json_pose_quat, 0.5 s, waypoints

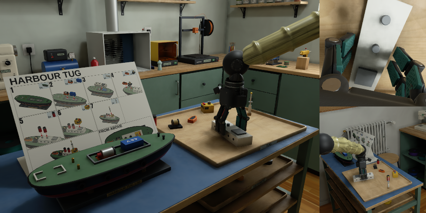R 610 -542 37, 0 0 -100, -62 -78 0, 74. Camera 363 333 407, 50 -80 -31, -85 -53 -1
{"arm": {"position": [0.610, -0.542, 0.037], "rotation": [0.001, 0.944, -0.330, -0.001], "gripper": 0.074}}

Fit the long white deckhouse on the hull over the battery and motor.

{"arm": {"position": [0.609, -0.541, 0.037], "rotation": [0.004, 0.943, -0.334, 0.000], "gripper": 0.029}}
